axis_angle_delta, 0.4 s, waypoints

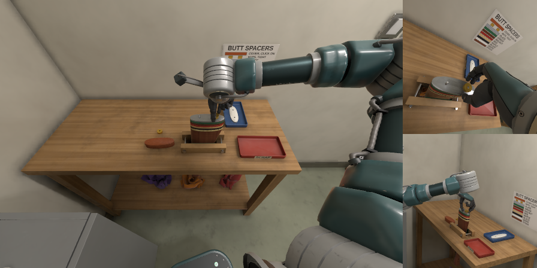R 521 -196 1002, 2 1 -100, 82 -57 1, 33, tips 15 23 124, 24 71 125, 6 70 125, -9 39 64, -22 39 59. Base. Head -18 48. Camera 137 -19 1365, 63 -21 -75, -30 -95 1

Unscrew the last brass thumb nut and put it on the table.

position: 0.1 0.1 -0.1; rotation: 0.01 0.02 -1.00 51.4; gripper: 3.3; thumb: 0.0 0.0 0.0; index: 0.0 -0.1 0.0; middle: 0.0 0.0 0.0; ring: 0.0 0.1 0.2; little: 0.0 0.0 0.0
base: 0.0 0.0 0.0
head: 0.1 0.0
